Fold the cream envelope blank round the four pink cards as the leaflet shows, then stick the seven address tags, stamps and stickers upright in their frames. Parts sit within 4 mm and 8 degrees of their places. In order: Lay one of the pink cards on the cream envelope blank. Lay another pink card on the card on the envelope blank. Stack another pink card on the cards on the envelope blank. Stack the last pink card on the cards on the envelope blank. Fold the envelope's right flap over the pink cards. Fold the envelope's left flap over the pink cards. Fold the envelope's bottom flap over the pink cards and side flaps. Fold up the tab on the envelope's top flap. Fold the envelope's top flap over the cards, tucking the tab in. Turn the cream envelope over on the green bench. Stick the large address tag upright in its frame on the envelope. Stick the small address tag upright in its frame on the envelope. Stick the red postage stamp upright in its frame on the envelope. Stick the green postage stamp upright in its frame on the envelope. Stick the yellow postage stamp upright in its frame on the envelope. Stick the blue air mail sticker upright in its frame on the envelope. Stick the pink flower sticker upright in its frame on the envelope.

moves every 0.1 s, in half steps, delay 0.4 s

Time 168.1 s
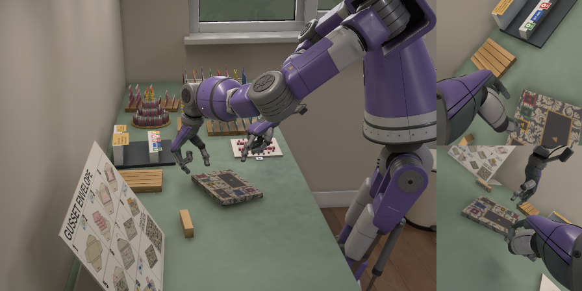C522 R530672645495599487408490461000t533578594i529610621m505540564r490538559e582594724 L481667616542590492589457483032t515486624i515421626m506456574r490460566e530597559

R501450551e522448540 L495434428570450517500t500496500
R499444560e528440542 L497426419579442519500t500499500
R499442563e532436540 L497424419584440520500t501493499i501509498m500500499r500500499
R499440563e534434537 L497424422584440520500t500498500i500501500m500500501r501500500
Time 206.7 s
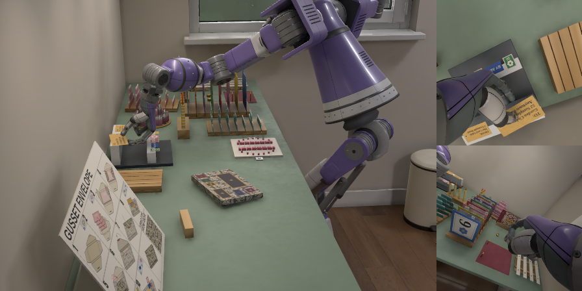C522 R559615841490599490401490500000t533578594i529610621m505540564r490538559e660583837 L423664670420555475448416483023t515472624i524434625m506435625r490460566e499624731

L495496509500502503500e507510498
L494496511499502502500e508512496
L496498505499502502500
L498498503
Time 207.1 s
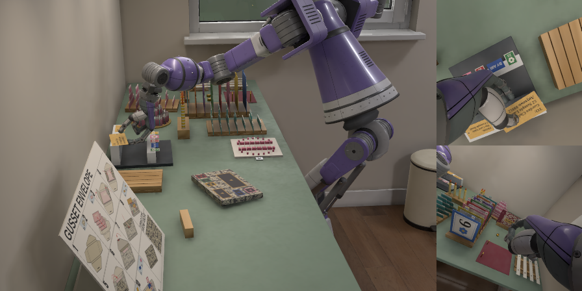C522 R559615841490599490401490500000t533578594i529610621m505540564r490538559e660583837 L422663671419553475449415485032t515477624i524430625m506429626r490460566e499624732

hold
hold
hold
L494500498
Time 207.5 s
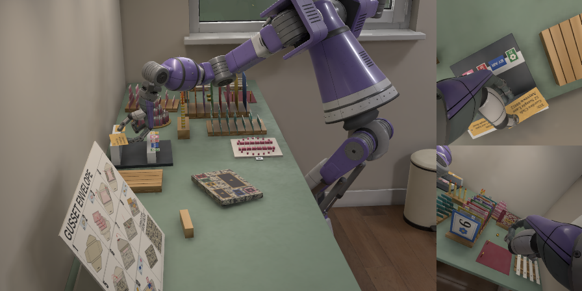C522 R559615841490599490401490500000t533578594i529610621m505540564r490538559e660583837 L421663673418552476450414486033t515477624i524430625m506429626r490460566e500625732

L492498497
L494492498
L497488500
hold
L500496497504500501500
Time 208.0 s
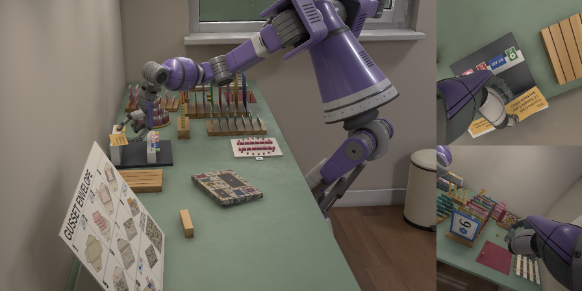C522 R559615841490599490401490500000t533578594i529610621m505540564r490538559e660583837 L420662673418552477450414486033t515477624i524430625m506429626r490460566e500625732

L503498490529500508500m500501499
L505496484552500515500
L503496487543500513500m501502499
L502496494m501503499
